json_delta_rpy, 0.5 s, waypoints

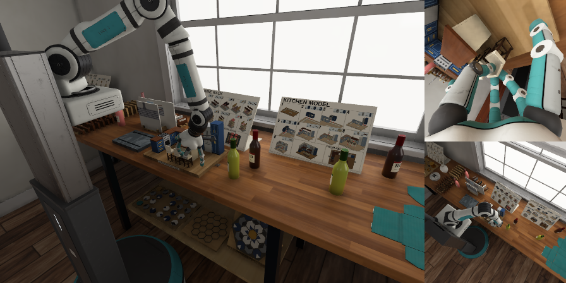R 345 -219 94, 5 52 -85, -100 8 -1, 7, tips 0 -12 147, 89 -29 145, 6 8 147, -8 9 147, -90 -30 145. Base. Camera -323 -886 614, 71 54 -45, 58 -81 -6

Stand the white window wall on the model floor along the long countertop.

{"arm": {"position": {"x": 0.0, "y": 0.1, "z": -0.3}, "grip": 0.12, "thumb": {"thumb_x": 0.0, "thumb_y": -5.8, "thumb_z": -1.0}, "index": {"index_x": 15.3, "index_y": -4.7, "index_z": -9.4}, "middle": {"middle_x": 4.7, "middle_y": 6.3, "middle_z": -0.9}, "ring": {"ring_x": -2.1, "ring_y": 3.9, "ring_z": 0.0}, "little": {"little_x": -11.6, "little_y": -3.5, "little_z": -7.3}}}
